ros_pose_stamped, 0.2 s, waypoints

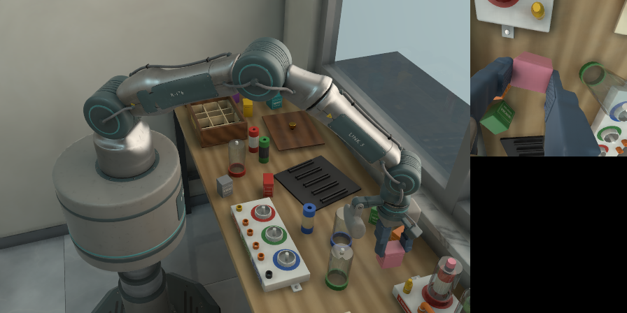R 668 -283 98, 0 0 -100, -100 -7 0, 50. Base. Camera 249 -1014 1000, 6 78 -62, 100 -9 -1
pose: {position: {x: 0.6683, y: -0.2829, z: 0.0978}, orientation: {x: 0.733, y: -0.680, z: 0.001, w: 0.002}}
gripper: {position: 0.0501}
base: {forward: 0.0000, left: 0.0000, turn_left: 0.000}

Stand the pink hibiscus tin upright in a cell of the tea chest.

pose: {position: {x: 0.6647, y: -0.2753, z: 0.1563}, orientation: {x: 0.733, y: -0.680, z: -0.001, w: 0.002}}
gripper: {position: 0.0404}
base: {forward: 0.0002, left: -0.0002, turn_left: 0.000}
